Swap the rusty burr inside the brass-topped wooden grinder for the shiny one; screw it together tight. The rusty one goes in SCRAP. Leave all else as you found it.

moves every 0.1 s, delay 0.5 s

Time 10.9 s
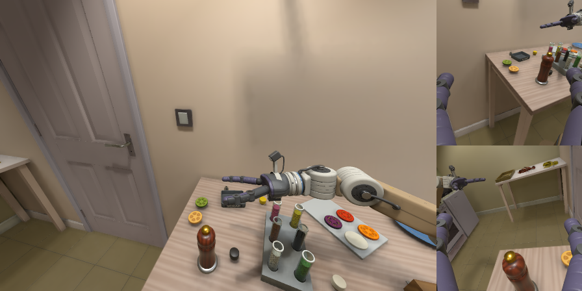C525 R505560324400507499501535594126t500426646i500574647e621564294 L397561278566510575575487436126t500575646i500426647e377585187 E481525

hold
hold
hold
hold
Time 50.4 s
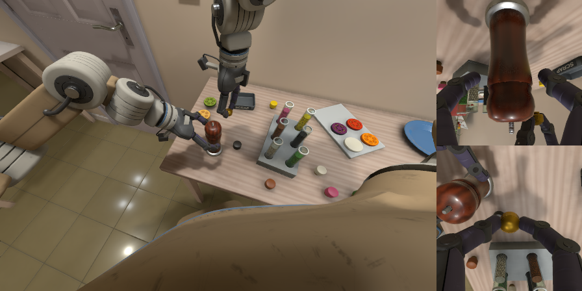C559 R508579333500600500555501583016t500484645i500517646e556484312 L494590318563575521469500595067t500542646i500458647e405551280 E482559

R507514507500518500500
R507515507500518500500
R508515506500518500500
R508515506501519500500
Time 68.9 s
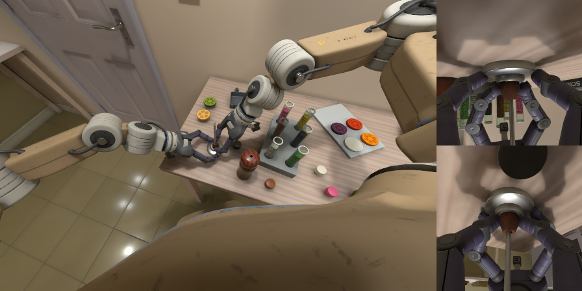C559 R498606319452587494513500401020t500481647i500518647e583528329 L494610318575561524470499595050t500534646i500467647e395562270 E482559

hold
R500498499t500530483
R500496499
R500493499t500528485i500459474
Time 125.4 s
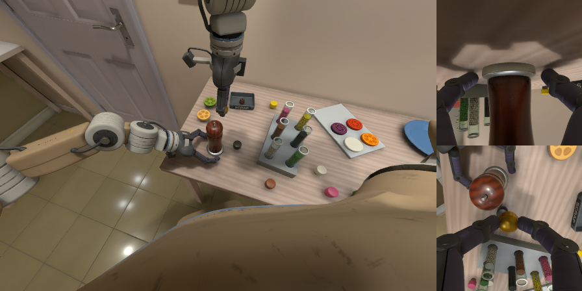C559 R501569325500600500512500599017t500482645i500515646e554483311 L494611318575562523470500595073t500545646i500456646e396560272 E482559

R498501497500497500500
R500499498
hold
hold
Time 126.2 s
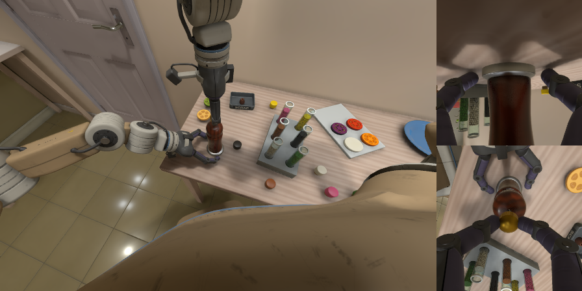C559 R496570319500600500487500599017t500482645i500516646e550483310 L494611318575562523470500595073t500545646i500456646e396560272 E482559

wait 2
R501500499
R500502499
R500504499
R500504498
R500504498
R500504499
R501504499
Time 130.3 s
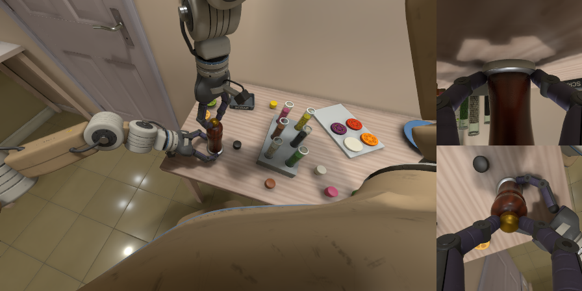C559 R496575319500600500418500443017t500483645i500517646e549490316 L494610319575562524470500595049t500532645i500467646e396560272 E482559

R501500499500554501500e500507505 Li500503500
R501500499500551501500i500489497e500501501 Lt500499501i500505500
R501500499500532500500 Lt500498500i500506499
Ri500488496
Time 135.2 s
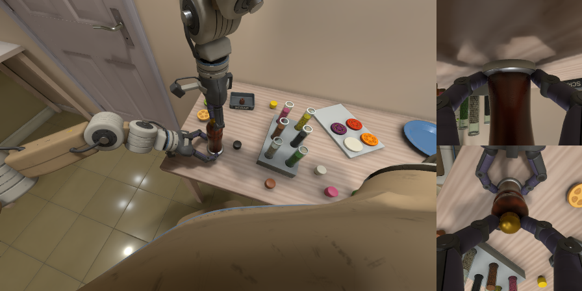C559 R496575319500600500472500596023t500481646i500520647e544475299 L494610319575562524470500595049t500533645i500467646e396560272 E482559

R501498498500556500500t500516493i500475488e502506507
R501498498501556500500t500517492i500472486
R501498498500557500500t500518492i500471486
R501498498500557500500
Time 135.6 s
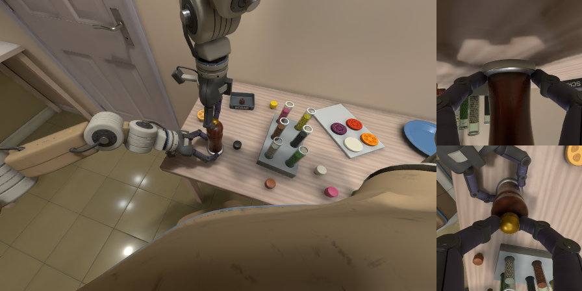C559 R496575319500600500547500588017t500483644i500517645e546478304 L494610319575562523470500596050t500533645i500467646e396560272 E482559

R501499499500557500500i500472486
R500499499500557500500e500507507
R500498498500557500500i500474487
R500498498500557500500
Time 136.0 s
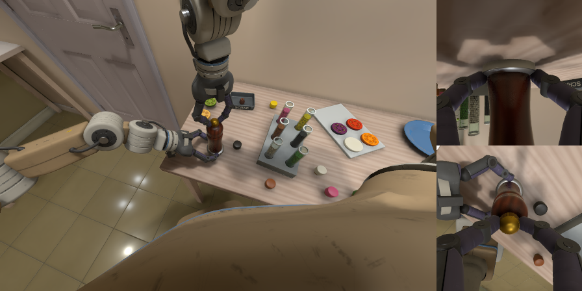C559 R496575319500600500597500524016t500483644i500516645e548481307 L494610319575562524470500596050t500533645i500467646e396560272 E482559

R500499499500557500500t500517493i500474488
R500499499500557500500
R500498499500557500500
R500499499500557500500e500507505
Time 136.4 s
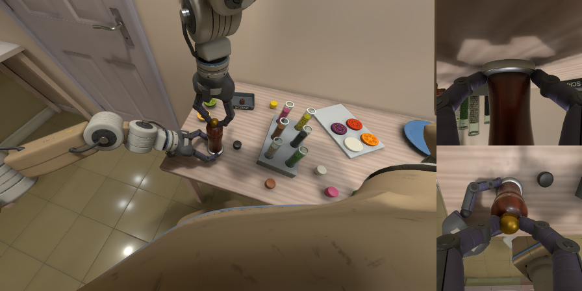C559 R496575319500600500583500444016t500483645i500516645e548484311 L494610319575562523470500596050t500533645i500467646e396560272 E482559

R500499499500557500500t500516493i500476489
R500499498500556500500i500477489
R500499499500556500500t500515494i500477490e499502502
R501499499500556500500i500478490
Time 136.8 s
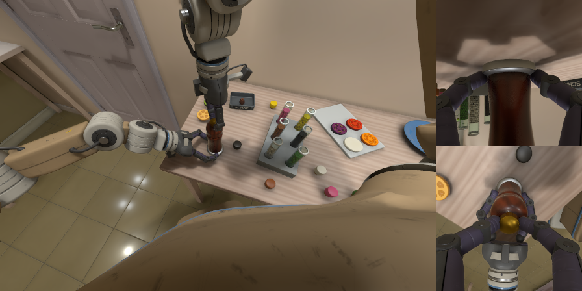C559 R496575319500600500525500403016t500483645i500516645e549487314 L494610319575562524470500595050t500533645i500467646e396560272 E482559

R501499499500557500500e499499499
R500499499500557500500e499499499
R501499499500557500500e499501500
R501499499500556500500e500500500
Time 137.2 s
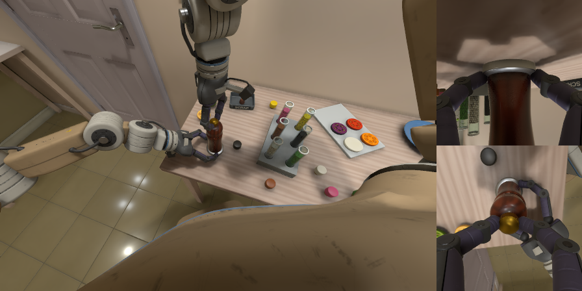C559 R496575319500600500444500417016t500483645i500516646e549491316 L494610319575562524470500595049t500533645i500467646e396560272 E482559

R501499499500557500500i500479491
R501499499500557500500t500514494e500506504
R501499499500553501500e501504503
R501499499500534501500
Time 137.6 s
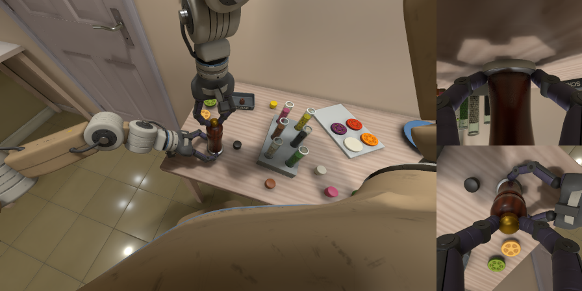C559 R496576319500600500400500496017t500483645i500516646e549490316 L494610319575562524470500595049t500533645i500467646e396560272 E482559

hold
hold
hold
R501499499500496500500t500507497i500489496
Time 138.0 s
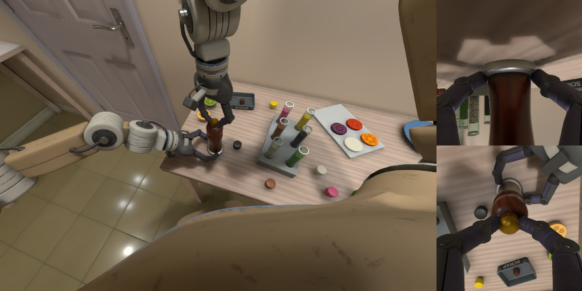C559 R496575319500600500429500570017t500483645i500516646e549491317 L494610319575562524470500595050t500533645i500467646e396560272 E482559

R501499499500489500500t500499500i500499500
R501499499501471500500t500498500i500502500
R501499499501453500500t500497500i500503500e498492493
R501499499500444499500
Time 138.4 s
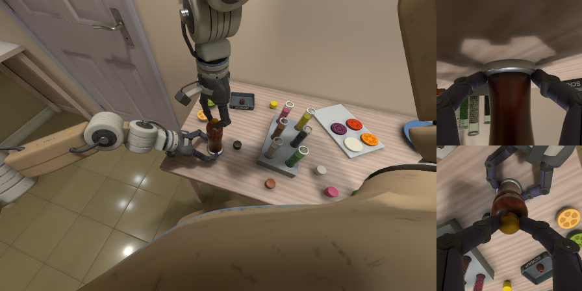C559 R496576319499600500437500578017t500483645i500516646e550492317 L494610319575562524470500595050t500533645i500467646e396560272 E482559

R501499499500445499500
R501498499500444500500
R501499499500443500500t500499500i500502500e499491493
R501499499500443500500t500498501
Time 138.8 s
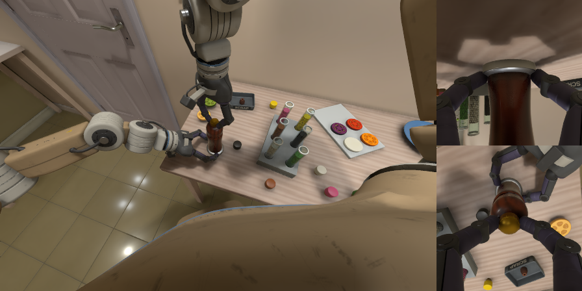C559 R496575319499600500411499546022t500480645i500519646e549490316 L494610319575562524470500595050t500533645i500467646e396560272 E482559

R501499499500443500500i500502500
R501499499500444500500
R501499499500443500500t500499500e497491491
R501498499500443500500
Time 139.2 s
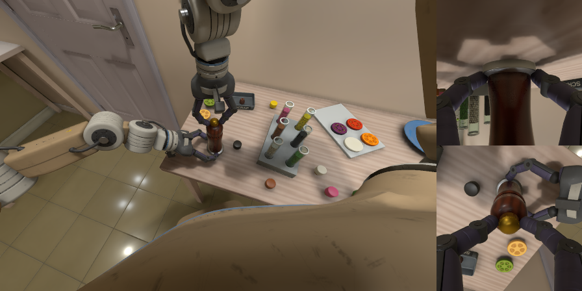C559 R496575319500600500406500466025t500479645i500520646e549486313 L494610319575562524470500595050t500533645i500467646e396560272 E482559

R501498499500444500500
R500499499500444500500
R500499499500443500500e496493491
R501499499500445501500
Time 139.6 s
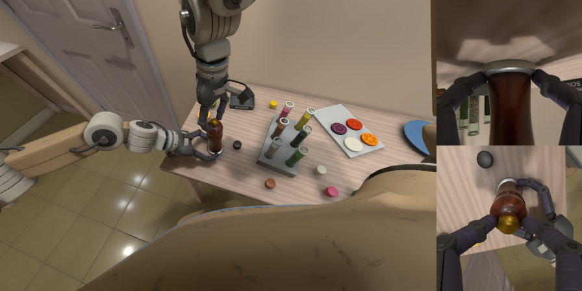C559 R496576319500600500453500412028t500477646i500522646e548484311 L494610319575562524470500595050t500533645i500467646e396560272 E482559

R501499499500443501500
R501499499500444500500
R501499500501444500500
R501499500501444500500e498499498
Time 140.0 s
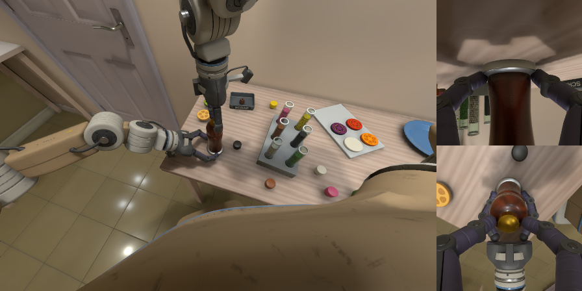C559 R496576319500600500534500406029t500477646i500522646e547481307 L494610319575562524470500595050t500533645i500467646e396560272 E482559

R501498499500443500500e500502502
R501498499500443500500e501503504
R501499499500444500500
R501499499500443500500e499501501
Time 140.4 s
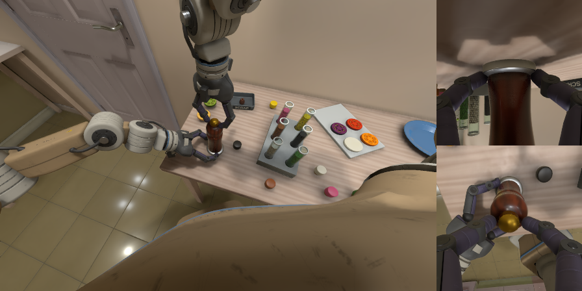C559 R496576319500600500596500472029t500477646i500522646e546477302 L494610319575562524470500595050t500533645i500467646e396560272 E482559

R501499499500444500500
R501499499500443500500e499501501
R501499499500444500500
R500499499500443500500
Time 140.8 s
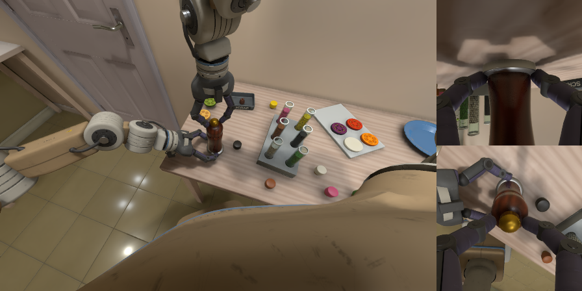C559 R496575319500600500585500553029t500477646i500522646e546477303 L494610319575562524470500595050t500533645i500467646e396560272 E482559

R500499499500448500500
R501499499500466500500
R501499500500488500500
hold
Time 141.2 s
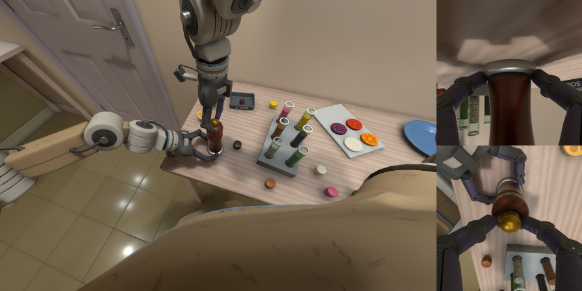C559 R496576319500600500517500598029t500477646i500522646e546477302 L494610319575562524470500595050t500533645i500467646e396560272 E482559

R501499499
Rt500504500i500496500
R501498499500504501500
R500498500500511501500t500504500i500496500
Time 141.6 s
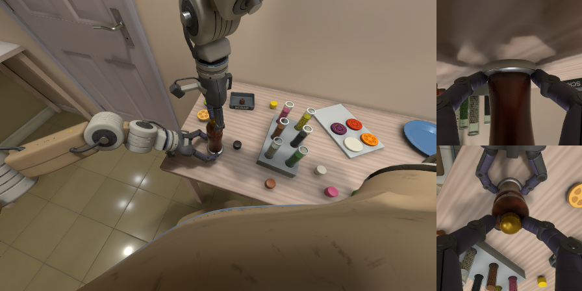C559 R496576319500600500468500595029t500477646i500522646e544476300 L494610319575562524470500595050t500533645i500467646e396560272 E482559

R501499500500529500500i500497499
R501499499500546500500t500510496i500484494
R501499499500554500500t500518492i500472487
R501499499500556500500t500520490i500469484
R501498499500556500500t500520491
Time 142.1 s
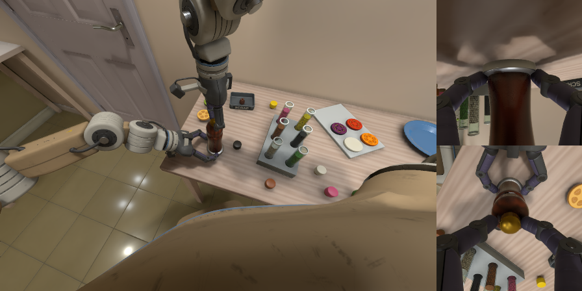C559 R496575319500600500472500596023t500480646i500520646e545476300 L494610319575562524470500595050t500533645i500467646e396560272 E482559

R501498499500557500500i500471486
R500498498500556500500t500519492i500472486
R500498498500557500500t500518492i500473487
R501498499500557500500t500517493
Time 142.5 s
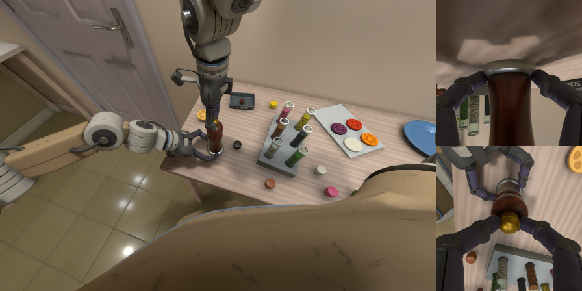C559 R496576320500600500538500593017t500483645i500516645e547479304 L494610319575562524470500595050t500533645i500467646e396560272 E482559

R501499499500557500500t500516493i500475488e501507507
R500498498500556500500i500475489
R500498498500557500500i500476489
R500499499500557500500t500515494
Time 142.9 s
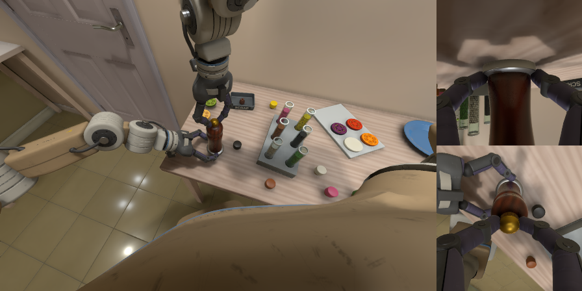C559 R496576319500600500594500534016t500484645i500516645e548482309 L494610319575562524470500595050t500533645i500467646e396560272 E482559

R500499499500555500500i500477490
R500499499500557500500
R500499499500556500500t500514494i500478490e500507505
R500499499500557500500i500479491
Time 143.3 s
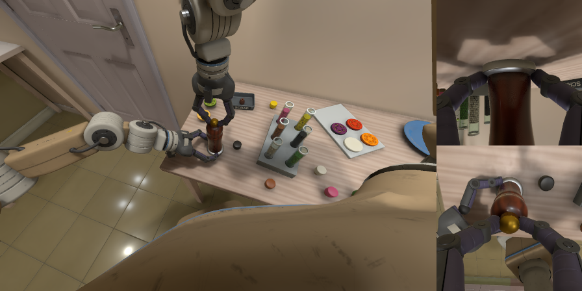C559 R496576319500600500593500463016t500483645i500516645e548484311 L494610319575562524470500596050t500533645i500467646e396560272 E482559

R501499499500556500500e499506504
R500499499500556500500e499501501
R500499499500556500500
R501499498500556500500e499499499
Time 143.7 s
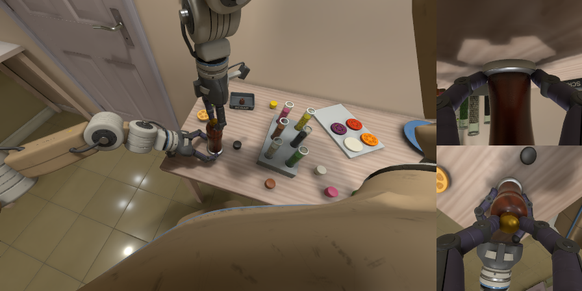C559 R496576320500600500535500406017t500483645i500516646e549489315 L494610319575562524470500595050t500533645i500467646e396560272 E482559

R501499499500557500500
R501499499500557500500e499500499
R501499499500556500500e500499499
R501499499500557500500
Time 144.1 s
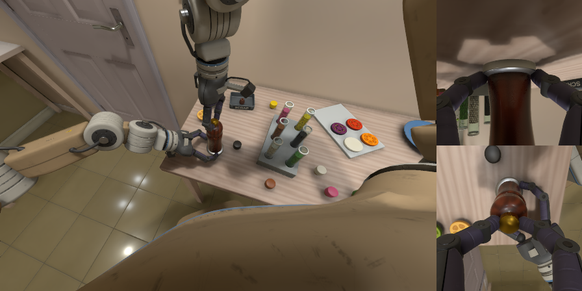C559 R496576320500600500444500417017t500483645i500516646e549491316 L494610319575562524470500595050t500533645i500467646e396560272 E482559

R501499499500556501500e500501501
R501499499500557501500
R501499499500553500500e499504502
R501499499500534500500t500513495
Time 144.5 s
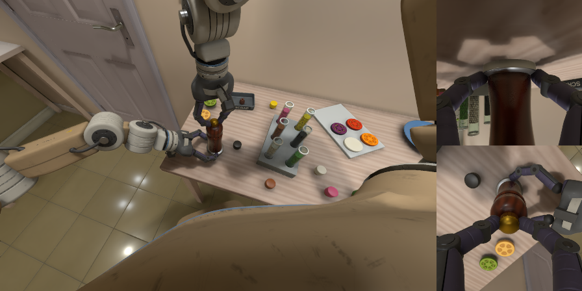C559 R496576319500600500401500486017t500483645i500516646e549490316 L494610319575562524470500595050t500533645i500467646e396560272 E482559

R501499499500513500500
R501499499
Ri500480491
R501499499500499500500t500510496i500484494
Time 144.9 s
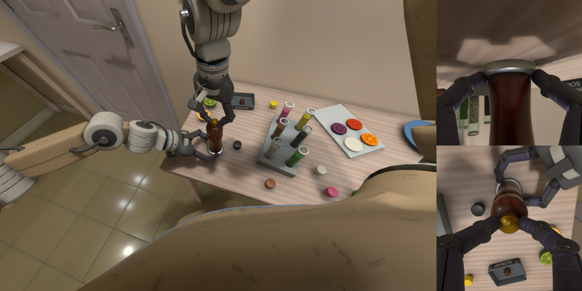C559 R496576320500600500423500563017t500483645i500516646e549491317 L494610319575562524470500595050t500533645i500467646e396560272 E482559

R501499499500496500500t500503499i500495498
R501499499500489500500t500499500i500501500
R501499499500471500500t500497500i500503500
R501499499501454500500t500497500i500503500
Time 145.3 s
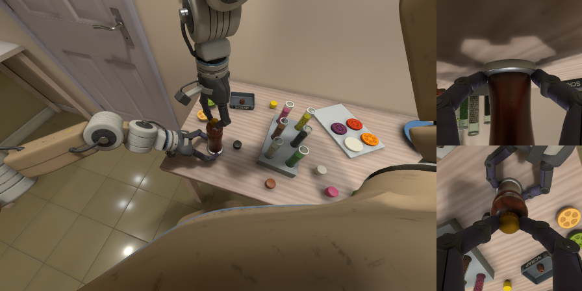C559 R496575320500600500438500578017t500483645i500516646e549491317 L494610319575562524470500595050t500533645i500467646e396560272 E482559

R500499498501446500500e498491494
R501499499500444500500
R501498499500443500500i500501500
R501499499500443500500t500499500i500501500e498493493
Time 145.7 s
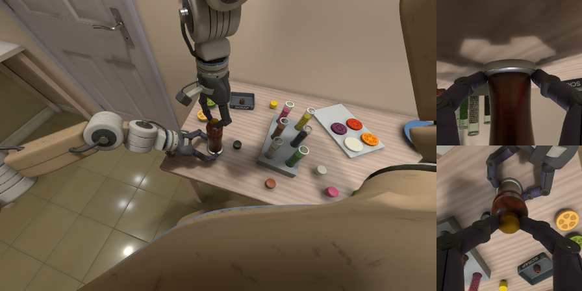C559 R496575320500600500428500569020t500481645i500518646e549491316 L494610319575562524470500595050t500533645i500467646e396560272 E482559

R501499499500445500500t500498500i500502500
R501499499500445500500
R501498499500444500500t500499501i500501501e497492492
R501499499500444500500
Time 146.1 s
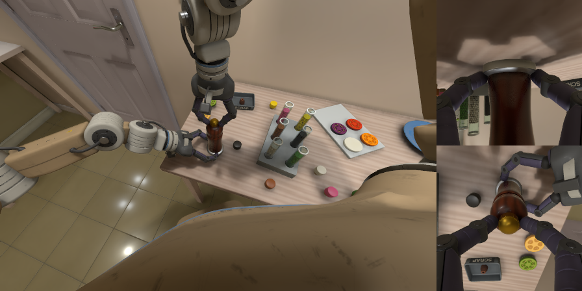C559 R496576320500600500400500497025t500479645i500520646e549488314 L494610319575562524470500595050t500533645i500467646e396560272 E482559

R501499499501444500500
R501499500501443500500e496492491
R501498500500443500500
R500498499500444500500
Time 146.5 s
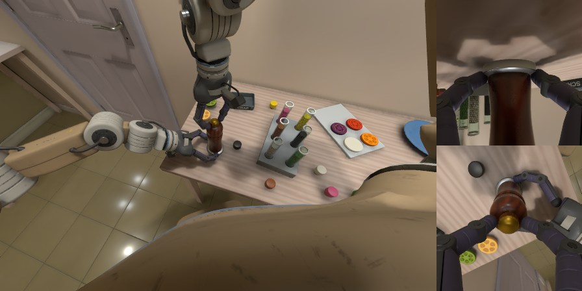C559 R496576319500600500435500424028t500477645i500522646e548484311 L494610319575562524470500595050t500533645i500467646e396560272 E482559

R501499499500445500500
R501499499500443500500e495493490
R501499499500444500500
R501499499501445500500e498499497
